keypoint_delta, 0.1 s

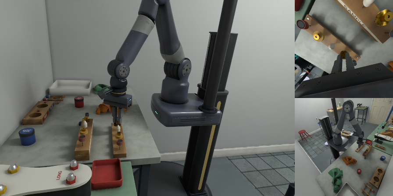R -100 372 704, 1 100 0, -93 0 36, 14. Base. Camera 1242, 3 35 94, 100 -8 0

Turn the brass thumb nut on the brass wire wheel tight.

R500500500514500494486500505 B500500500
